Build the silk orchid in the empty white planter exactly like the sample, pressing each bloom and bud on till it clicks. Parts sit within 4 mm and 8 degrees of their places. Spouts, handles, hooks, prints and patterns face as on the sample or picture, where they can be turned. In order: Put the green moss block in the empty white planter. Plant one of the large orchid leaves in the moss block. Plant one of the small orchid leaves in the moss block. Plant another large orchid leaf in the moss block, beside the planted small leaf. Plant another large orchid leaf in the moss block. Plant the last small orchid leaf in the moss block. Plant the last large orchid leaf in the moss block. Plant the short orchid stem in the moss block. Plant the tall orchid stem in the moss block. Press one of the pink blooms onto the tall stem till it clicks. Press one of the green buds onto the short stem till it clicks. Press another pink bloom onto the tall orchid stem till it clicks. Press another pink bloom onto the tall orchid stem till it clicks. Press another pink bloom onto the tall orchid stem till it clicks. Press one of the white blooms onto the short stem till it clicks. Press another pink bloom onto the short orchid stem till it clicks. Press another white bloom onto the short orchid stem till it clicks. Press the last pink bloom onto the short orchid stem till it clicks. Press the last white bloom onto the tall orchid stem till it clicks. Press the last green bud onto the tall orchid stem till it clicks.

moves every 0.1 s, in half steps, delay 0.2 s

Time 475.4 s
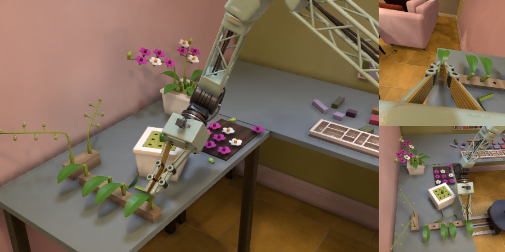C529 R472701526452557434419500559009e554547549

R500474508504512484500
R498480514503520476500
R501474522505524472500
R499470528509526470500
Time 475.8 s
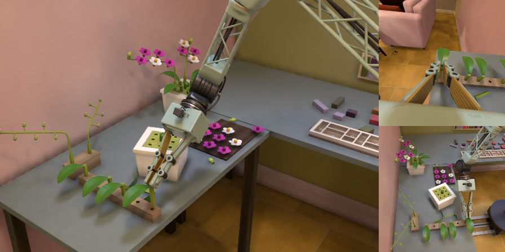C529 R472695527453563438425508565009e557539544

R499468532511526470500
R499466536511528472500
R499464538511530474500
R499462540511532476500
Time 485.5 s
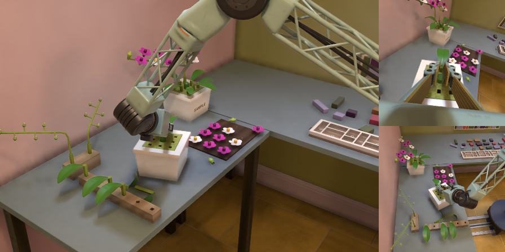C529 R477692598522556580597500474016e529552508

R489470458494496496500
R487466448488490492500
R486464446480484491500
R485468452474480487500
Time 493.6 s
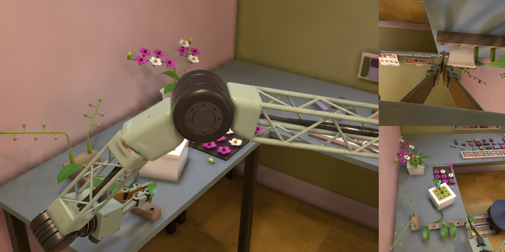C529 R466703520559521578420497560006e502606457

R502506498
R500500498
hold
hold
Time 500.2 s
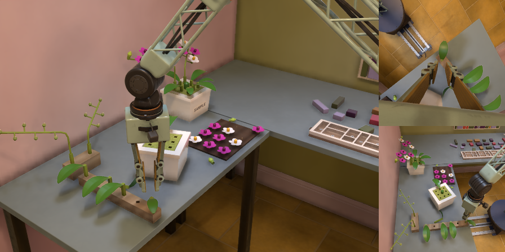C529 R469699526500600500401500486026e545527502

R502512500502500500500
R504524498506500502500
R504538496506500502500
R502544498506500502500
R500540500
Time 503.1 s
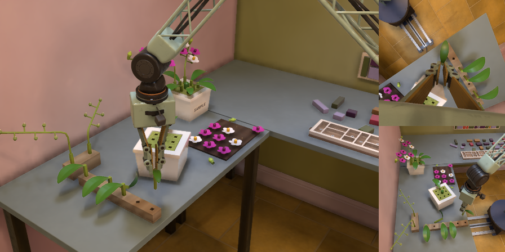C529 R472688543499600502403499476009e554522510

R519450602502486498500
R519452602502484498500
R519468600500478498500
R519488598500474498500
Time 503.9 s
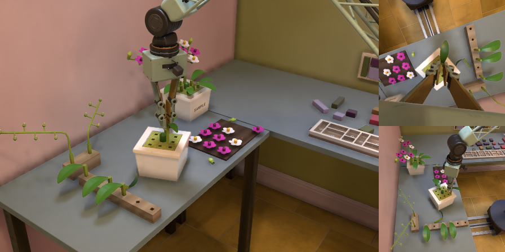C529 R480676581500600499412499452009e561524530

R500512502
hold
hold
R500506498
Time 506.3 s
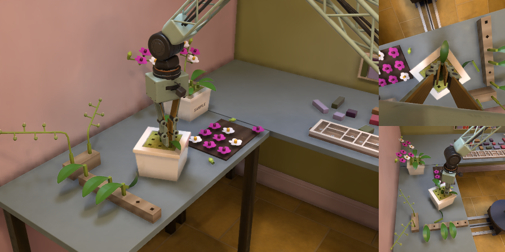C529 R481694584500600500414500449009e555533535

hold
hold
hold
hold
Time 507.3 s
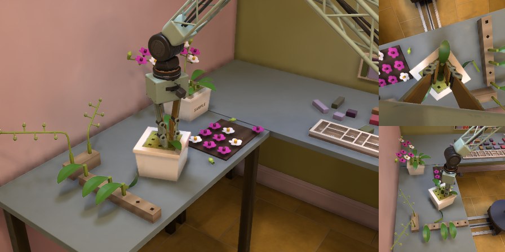C529 R481694584500600500414500449020e556532534

R492446498492510502500
R484454498482520505500
R472468501476526505500
R462474501472528505500
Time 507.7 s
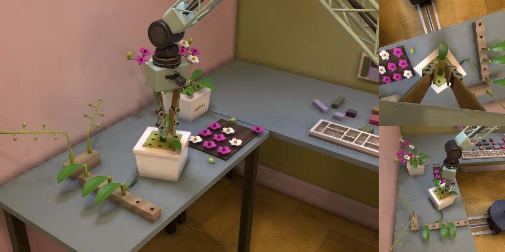C529 R480683584499600498412498453023e560528534

R452482499472528503500
R444486500470528501500
R434494500470528501500
R426504500470528501500
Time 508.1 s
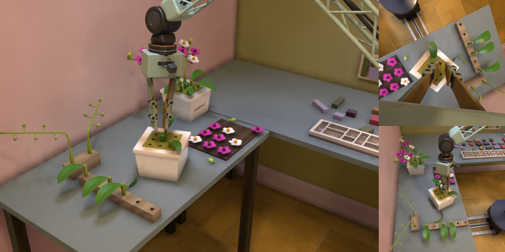C529 R471677584495598481404490473023e557536541

R414518498470528501500
R404528497472530501500
R402540495472530503500
R406546491472530507500
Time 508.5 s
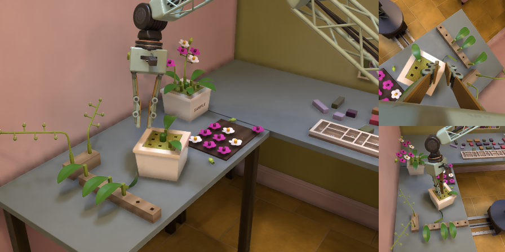C529 R456678583491593464401488494023e548555550

R416550492474532509500
R426546490474534511500
R438540490474532511500
R448536489474532511500
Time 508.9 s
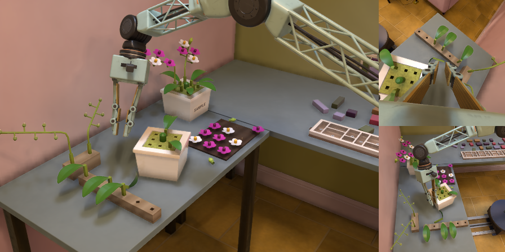C529 R438686582482585451402489517023e541576556

R452536489472532509500
R456534489470530507500
R458536489470530507500
R460534485470528507500
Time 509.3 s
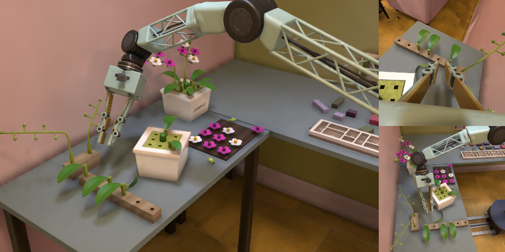C529 R427693579467575442408490539023e540587561

R461530481472526505500
R465534481474522503500
R474526483480514505500
R486518488490508504500
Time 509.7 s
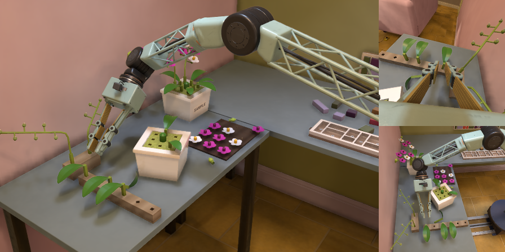C529 R419700576455562436417498556023e539597564

R492510494496504502500
R498502496
hold
hold
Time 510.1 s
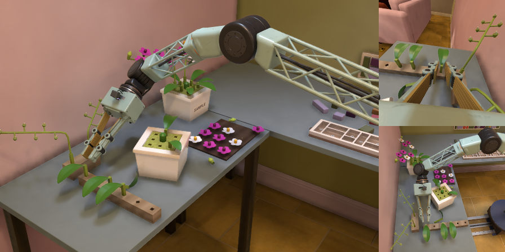C529 R416703574451557434420501560023e538600564

R496504496
R492510490
R488514484500498500500
R487516482
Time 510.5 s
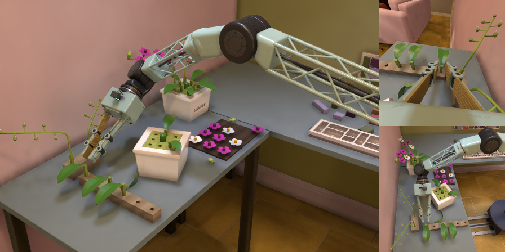C529 R415703573451557434420501560023e538600563

R492514486
R494508492
R498502498
hold
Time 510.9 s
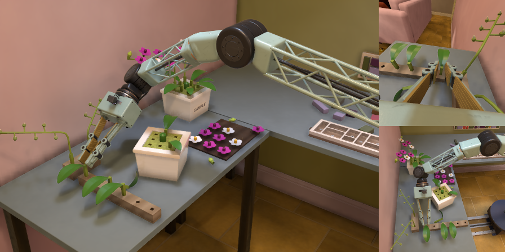C529 R413706570452557433419501559023e536603562

R500500500500500502477
hold
hold
hold
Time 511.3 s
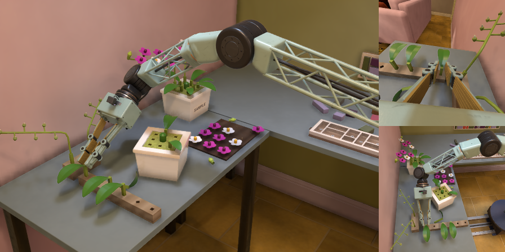C529 R413706570451557433419500559018e536602562

hold
hold
hold
hold
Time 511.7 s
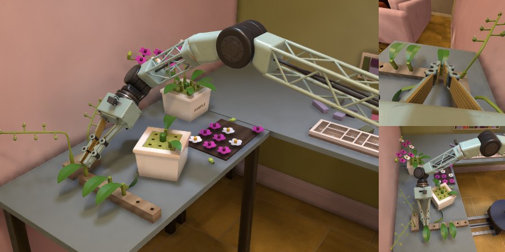C529 R413706570451557433419500559009e536602562

R500488500
R500472500
R500456500
R502452500
R506456502502496498500
R516462504502494498500
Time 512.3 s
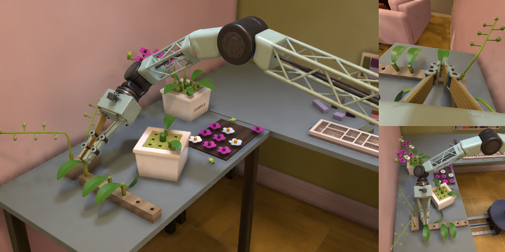C529 R413700570451557434420500559009e537597561

R536462509500492500500
R560450514498490500500
R581442520498488500500
R587440520500486498500
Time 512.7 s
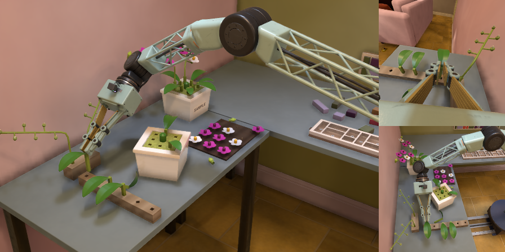C529 R418692571453557433418499557009e541588562

R591442521500486496500
R595442523498484496500
R595446525498484496500
R597450527498482498500
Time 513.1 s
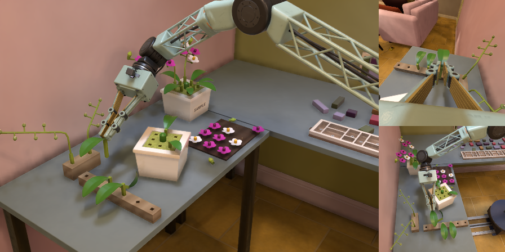C529 R436680575457557430414499551009e550574566

R599460529498480498500
R599470533496478498500
R595490531494474498500
R587506528494472500500
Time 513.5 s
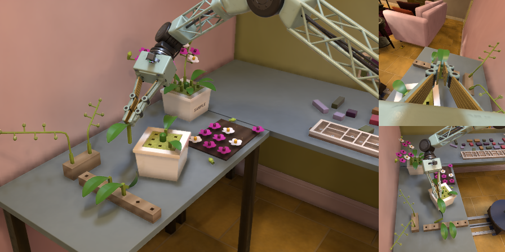C529 R456670581465557426409499542009e559566570

R569524520494476500500
R548534515494482498500
R526532507496488498500
R512526502
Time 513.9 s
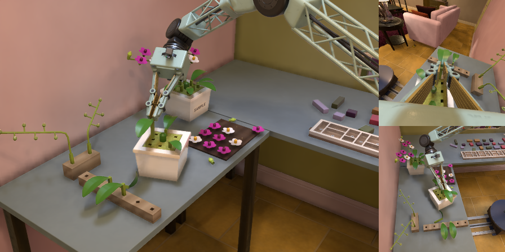C529 R472672586476555420404499528009e562572576

R504512500
hold
hold
hold
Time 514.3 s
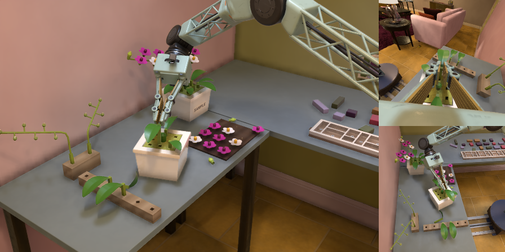C529 R474676587479554418403500524009e561576578

R500508500
R502512500498502500500
R502516500
R502516502498502500500
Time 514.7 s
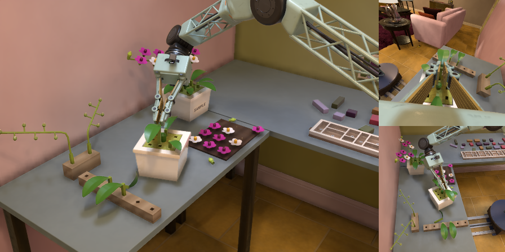C529 R474677587479554419403500525009e561577578

R500516502
R500512500
hold
hold
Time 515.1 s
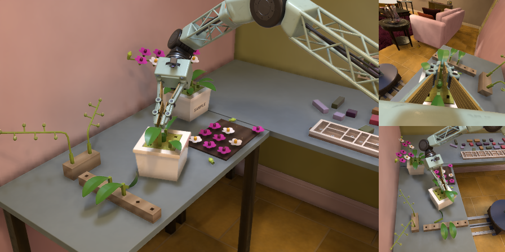C529 R474680587479553418403501526009e561579579

hold
hold
R500514500
R500530500
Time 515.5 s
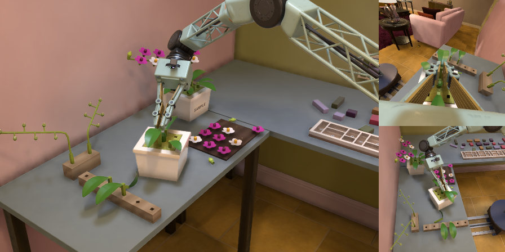C529 R474680587479553418403501526009e561578579

R500546500
R500548500
R500540500
R500526500
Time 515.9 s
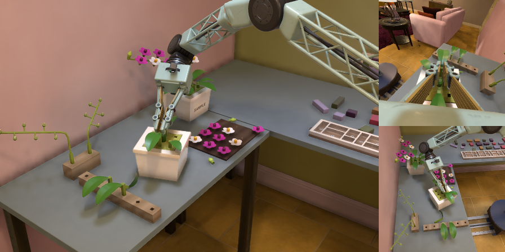C529 R474687587479553418403501525009e560584580

hold
hold
R500502500
hold
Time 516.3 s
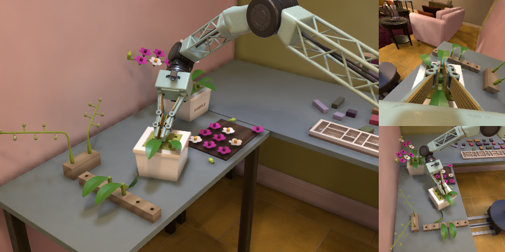C529 R474691587478553418403501526009e559585581

R500502500500500500510
R500502500500500500507
hold
hold
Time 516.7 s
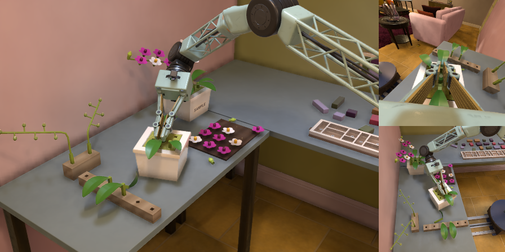C529 R474691587479553418403501526015e559586581

hold
hold
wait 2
R502492512
R507484524502500500506
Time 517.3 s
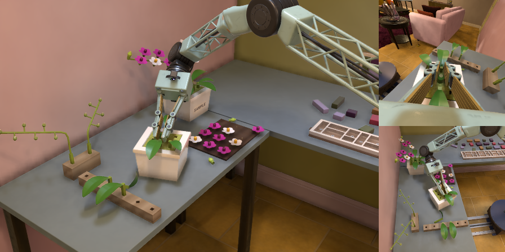C529 R474691587479553418403501526016e559586581

R507472536508502496500
R503462536516502492500
R489444526526504487500
R470432511532506485500
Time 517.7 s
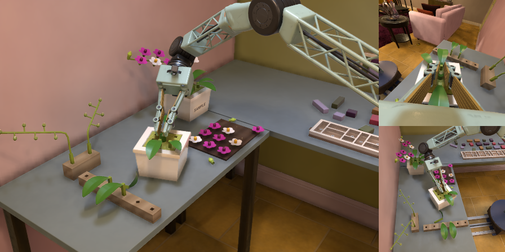C529 R475686593479557421404502527022e561583581

R454422491538506483500
R441426476540506483500
R433438458540508485500
R428454444538508485500
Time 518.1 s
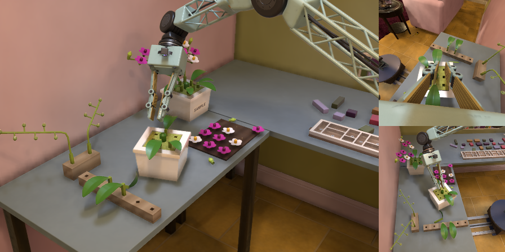C529 R467672593483576437405506532022e559564568

R428476432538508485500
R430496424538508485500
R434514420538510485500
R440526420538510483500
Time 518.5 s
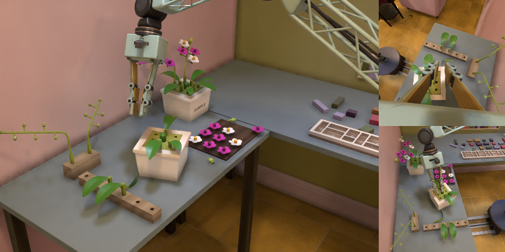C529 R453666580489590459408507539022e551550548

R444538422538508483500
R450544425538508483500
R456548431536508485500
R462550437536510485500
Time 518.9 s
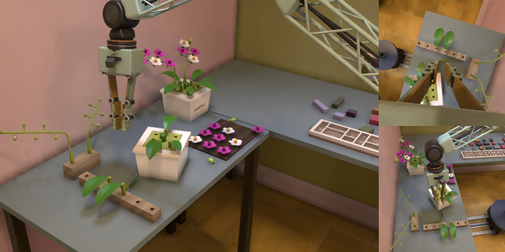C529 R442673565499598483412507546022e540547528

R470554447536510483500
R475556453538510483500
R481560463538508483500
R487558468536508483500
